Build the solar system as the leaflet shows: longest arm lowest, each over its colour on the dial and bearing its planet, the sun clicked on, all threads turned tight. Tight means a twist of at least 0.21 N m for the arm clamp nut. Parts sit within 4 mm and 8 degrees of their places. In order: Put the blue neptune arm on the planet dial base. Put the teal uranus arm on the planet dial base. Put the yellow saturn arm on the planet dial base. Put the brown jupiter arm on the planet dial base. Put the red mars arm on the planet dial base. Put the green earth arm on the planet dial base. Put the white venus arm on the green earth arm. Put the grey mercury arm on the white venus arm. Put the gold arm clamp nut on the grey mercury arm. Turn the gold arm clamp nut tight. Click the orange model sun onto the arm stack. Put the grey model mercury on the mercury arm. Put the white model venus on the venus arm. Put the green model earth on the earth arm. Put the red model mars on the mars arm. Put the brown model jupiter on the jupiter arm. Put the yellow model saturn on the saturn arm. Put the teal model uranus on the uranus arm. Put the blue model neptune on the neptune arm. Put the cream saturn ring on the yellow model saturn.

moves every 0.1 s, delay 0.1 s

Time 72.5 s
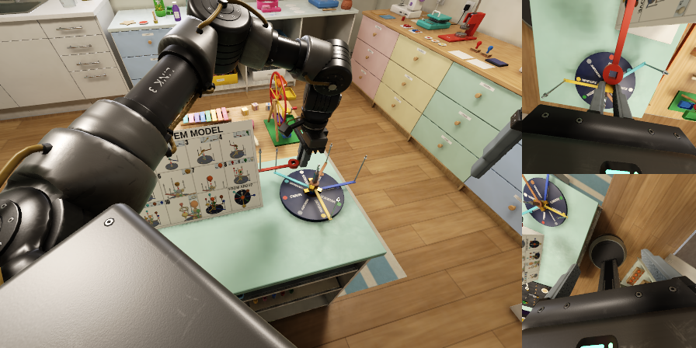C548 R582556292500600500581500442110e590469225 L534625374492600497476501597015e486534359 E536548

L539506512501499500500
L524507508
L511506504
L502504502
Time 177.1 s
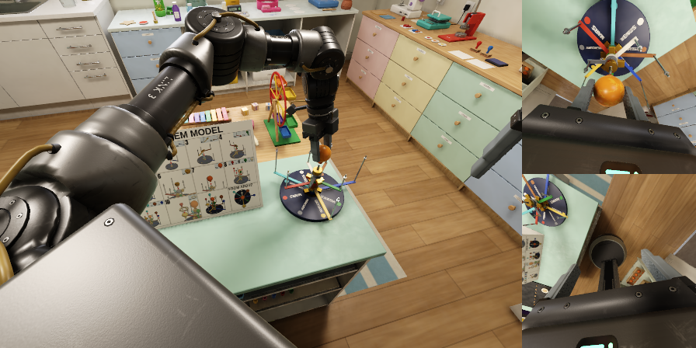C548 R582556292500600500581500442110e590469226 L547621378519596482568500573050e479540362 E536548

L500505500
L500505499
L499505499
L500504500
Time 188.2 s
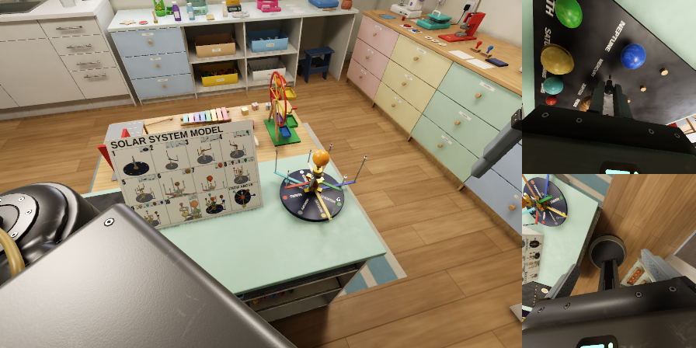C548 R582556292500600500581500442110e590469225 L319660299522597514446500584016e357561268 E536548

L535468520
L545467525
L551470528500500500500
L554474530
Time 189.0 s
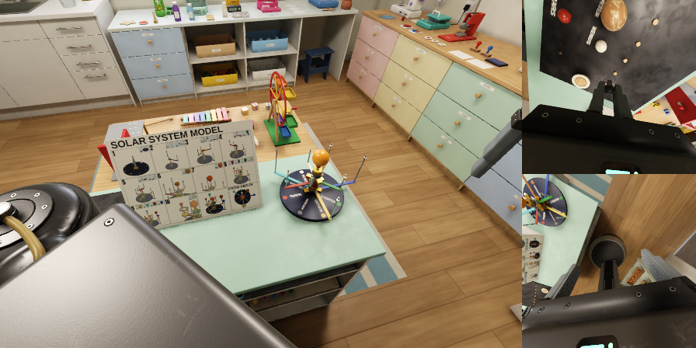C548 R582556292500600500581500442110e590469226 L355638319519597513446500584016e358548255 E536548

L564500530499500501500
L564500529
L564500528499500501500e498508546
L564500526e500508553
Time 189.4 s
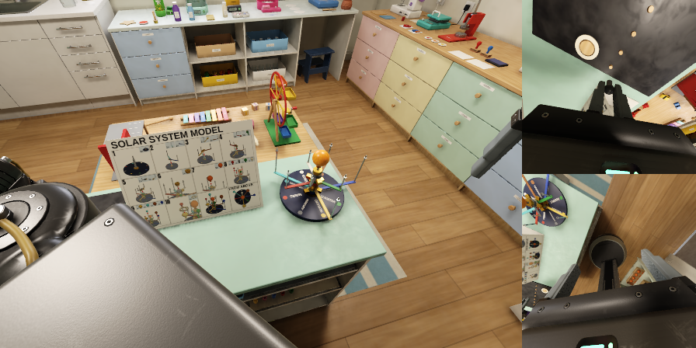C548 R582556292500600500581500442110e590469226 L381638331517598511446500584016e356552267 E536548

L564500525499500501500e504501563
L565500524499500501500e510493570
L566500522
L566500522499500500500
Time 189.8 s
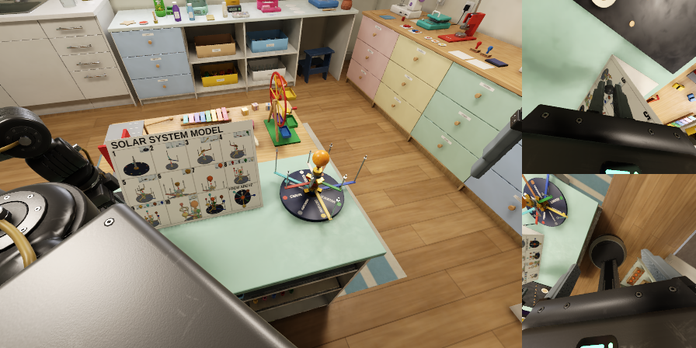C548 R582556292500600500581500442110e591469226 L408639342515598510446500584016e358553292 E536548

L565499521
L566498519
L566495517500500500500
L566491516
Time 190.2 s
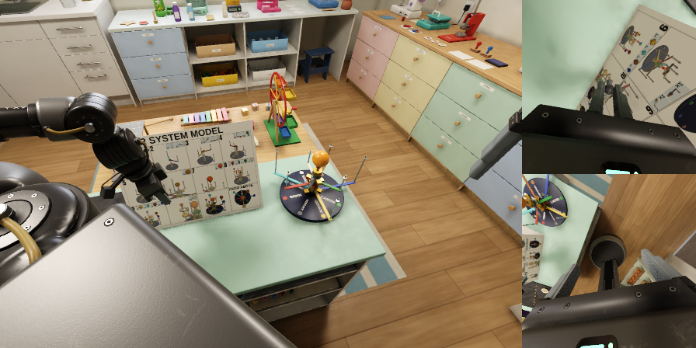C548 R582557292500600500581500442110e591469226 L435639351515598509446500584016e371554323 E536548

L566484515
L564479514501500499500
Re500501500 L562474513e556486542
L562472511501500498500e559473536
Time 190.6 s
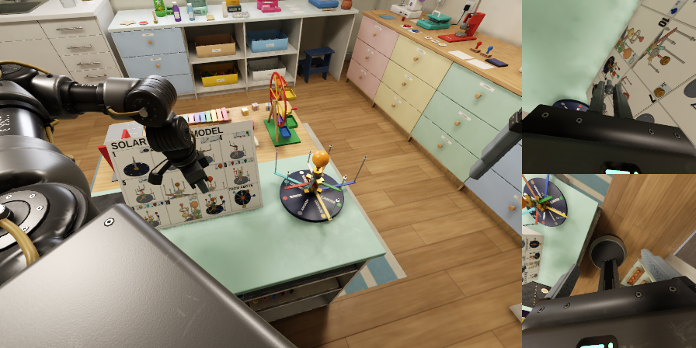C548 R582557292500600500581500442110e590469226 L462633357515598510446500584016e393554347 E536548

L562475511501500498500e558467530
L564480510502500498500e561472525
L566488509502500498500e563482521
L568494509501501497500e564489516
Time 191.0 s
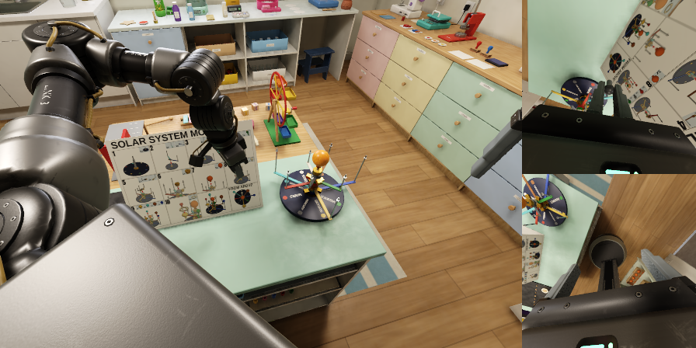C548 R582556292500600500581500442110e590469226 L488622362518598511446500584016e417542361 E536548

L569498509501501497500e563495512
L569500508502500497500
L566501506
L561502505
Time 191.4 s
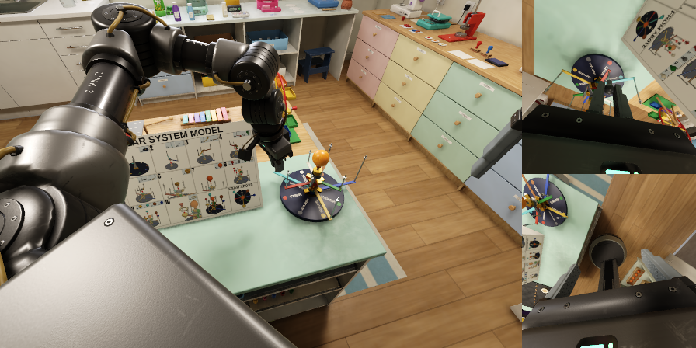C548 R582556292500600500581500442110e590469225 L516621365521597513446500584016e445539366 E536548

L550504503
L536506502
L520506502
L509505501
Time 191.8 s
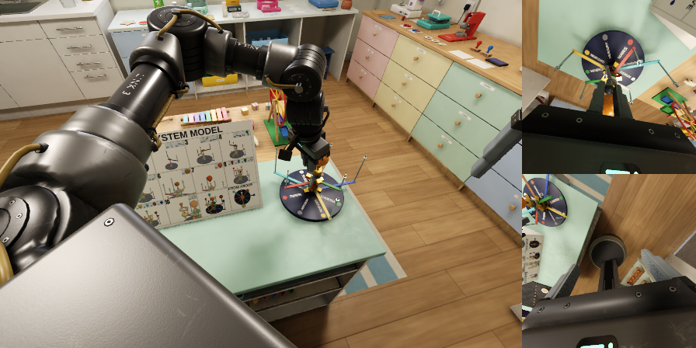C548 R582556292500600500581500442110e590469226 L537622367521597513446500584016e465540366 E536548

L502503501
hold
L500500500
hold
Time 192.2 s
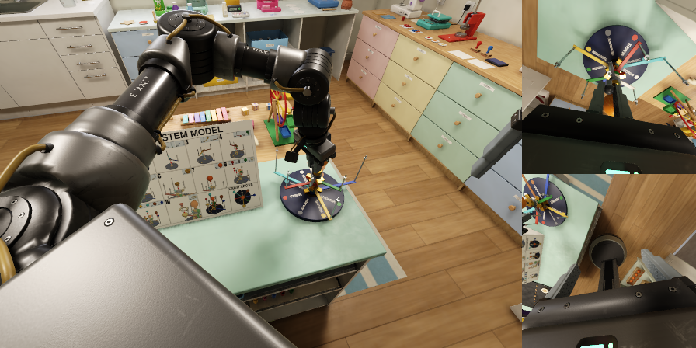C548 R582556292500600500581500442110e590469225 L540624367522597514446500584016e467541365 E536548

hold
hold
L499501499501500500500
L500503499
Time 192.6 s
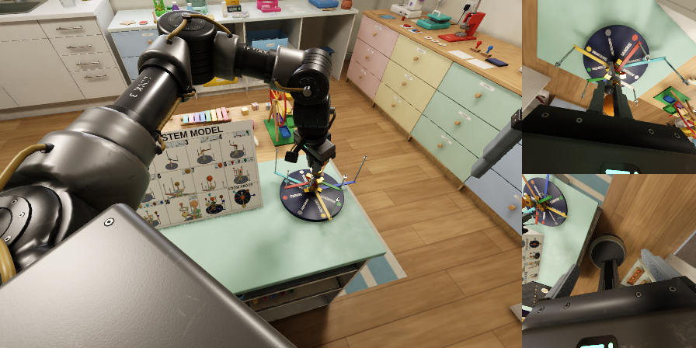C548 R582556292500600500581500442110e590469226 L540624367521597514446500584016e467542365 E536548

L500505498501500501500
L500505499501500501500
L500505499
L500505500
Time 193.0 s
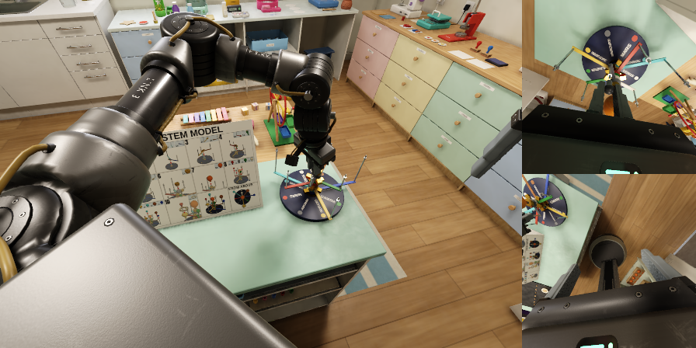C548 R582556292500600500581500442110e590469226 L540625367521597515446498584016e468542365 E536548

L500505500e500499500
L499506500
L500505499
L500505499
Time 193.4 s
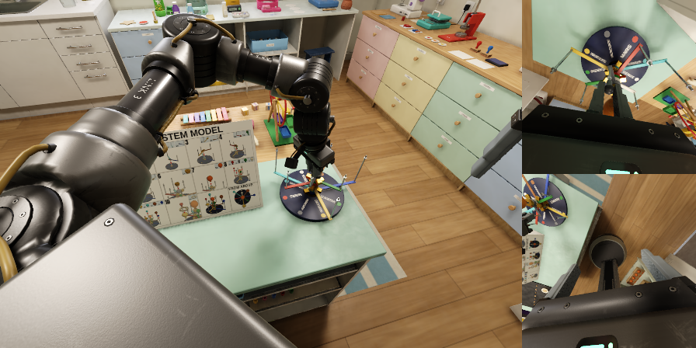C548 R582556292500600500581500442110e590469226 L540628367521597515446498584016e469543365 E536548

L500505500
L500505500
L500504500
L500502500
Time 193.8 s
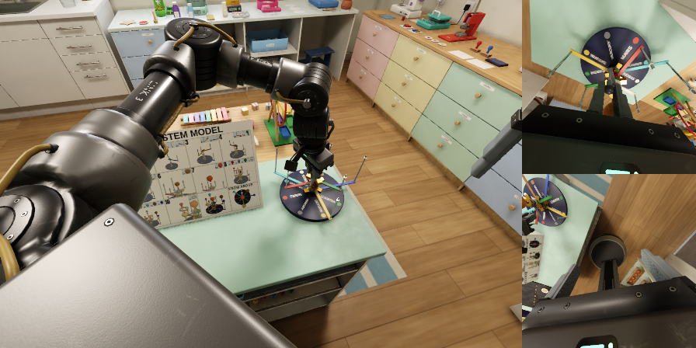C548 R582556292500600500581500442110e590469226 L540630367521597515446498584016e469544365 E536548

hold
hold
L500502500500500500513
hold
hold
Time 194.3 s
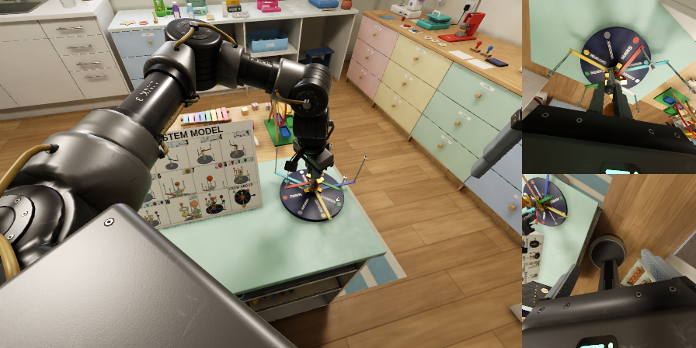C548 R582556292500600500581500442110e590469226 L540630367521597515446498584020e469544366 E536548

hold
L500498500
L500495500
L499490500
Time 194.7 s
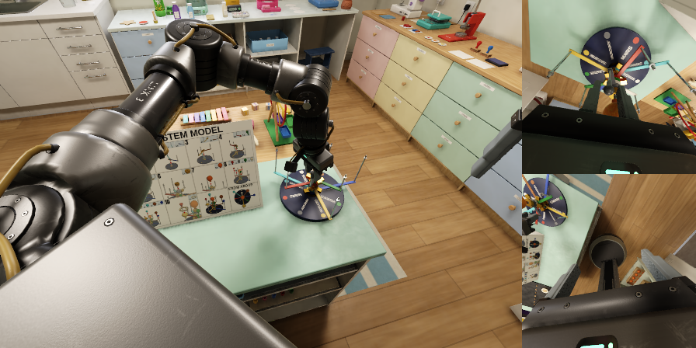C548 R582556292500600500581500442110e590469225 L540630367521597515446498584029e469545365 E536548

L496482499
L490475498
L479473497500502500500
L465476495500503500503
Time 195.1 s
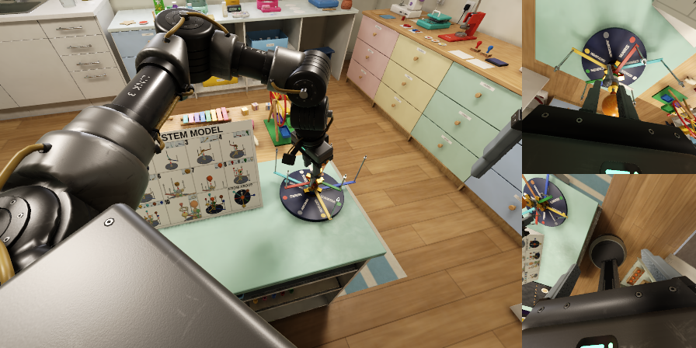C548 R582556292500600500581500442110e590469225 L537622366521597515446498584029e466541365 E536548

L451485493499504501500
L440494491499504501505e445492499
L435499491499505502500e440488495
L433501489498505502500e437493491
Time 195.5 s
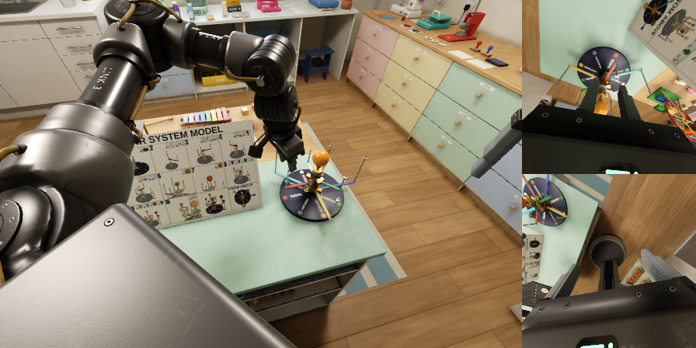C548 R582556292500600500581500442110e590469225 L516617363521597514451498587034e448536366 E536548

L435504488498505502500e436504489
L436509488498505502503e439511485
L437516488498505503500
L439522488498505503500
